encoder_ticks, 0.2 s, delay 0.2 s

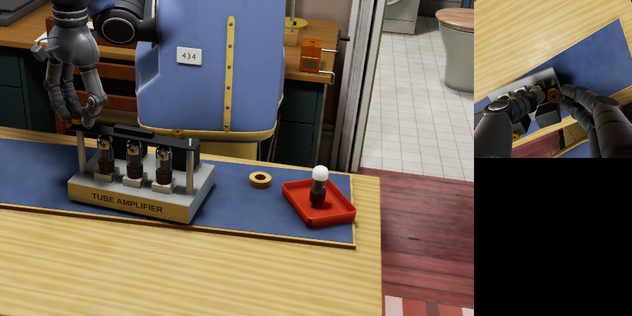R joints 156 33 -139 119 -61 43 -66, 621 -235 192, -1 1 -100, -66 -75 0, 28, tips 0 -26 176, 15 25 178, -15 24 178. Torso joints 452. Camera 1725 33 725, -87 3 -49, 1 100 5
3823,2429,465,3405,1351,2535,1300,28,0,-26,176,15,25,178,-15,24,178,452

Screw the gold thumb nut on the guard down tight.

3848,2409,426,3412,1398,2543,804,28,0,-26,176,15,24,178,-15,24,178,453
